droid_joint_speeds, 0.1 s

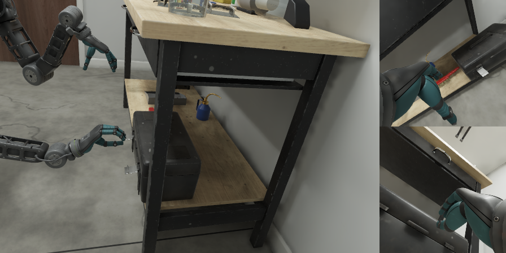R joints -16 1 5 95 -6 34 8, 535 -274 173, 97 0 -24, 24 0 97, 16, tips 15 31 125, 21 62 125, 4 63 125, -12 63 122. L joints 22 -5 -31 126 -14 -115 23, 457 52 329, 0 0 -100, -100 0 0, 96, tips 15 12 123, 21 -106 124, 4 -106 125, -13 -107 122. Torso joints 66. Base. Camera 485 -1159 722, 29 83 -47, 96 -25 14

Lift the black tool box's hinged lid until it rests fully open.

[0.60, 0.14, -0.31, -1.29, 0.44, 1.43, -0.41, 0.83, 0.000, 0.000, 0.000, 0.000, 0.000, 0.000, 0.000, 0.000, 0.000, 0.000, 0.000, 0.000, 0.02, -0.01, 0.00, -0.01, 0.00, -0.01, 0.00, 0.00, 0.000, 0.000, 0.000, 0.000, 0.000, 0.000, 0.000, 0.000, 0.000, 0.000, 0.000, 0.000, -0.005, 0.000, 0.000, 0.00]
